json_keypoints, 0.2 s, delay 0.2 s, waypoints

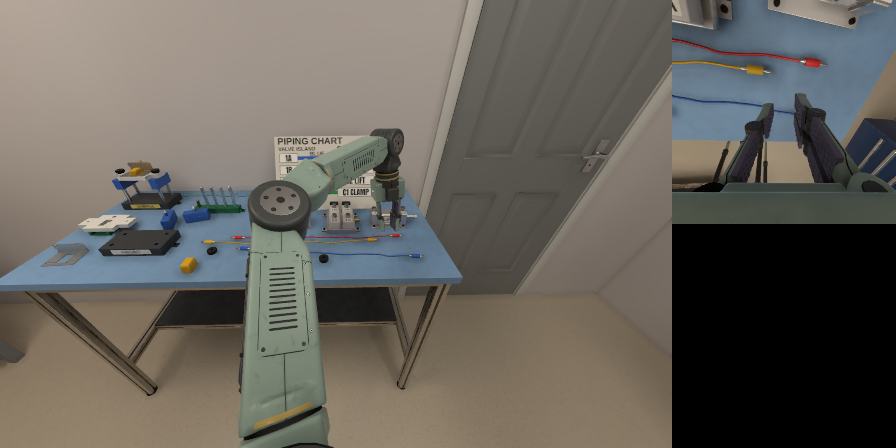R 746 -346 92, -10 -11 -99, -12 -99 12, 26. Base. Camera 241 -25 488, 79 -24 -57, -29 -96 0
{"arm": {"points": [757.9, -332.4, 210.7, 748.4, -323.1, 89.2, 742.9, -368.7, 95.0]}, "base": [0.0, 0.0, 0.000]}

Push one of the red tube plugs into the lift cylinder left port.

{"arm": {"points": [780.8, -352.9, 204.9, 763.4, -345.6, 84.2, 781.4, -388.1, 87.9]}}
